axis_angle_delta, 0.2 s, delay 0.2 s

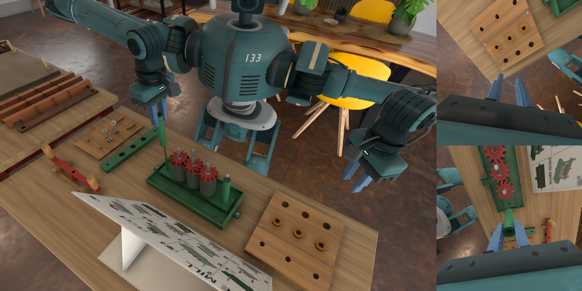R 331 -124 1055, 0 0 -100, 99 -16 0, 22. L 306 386 1029, 1 0 -100, -82 -58 -1, 27. Base. Camera 740 201 1475, -66 -24 -72, -38 92 5

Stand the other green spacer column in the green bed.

right position: -0.1 0.1 -4.8; rotation: -0.45 0.89 -0.08 0.5; gripper: 0.0
left position: 0.0 0.0 0.0
base: 0.0 0.0 0.0
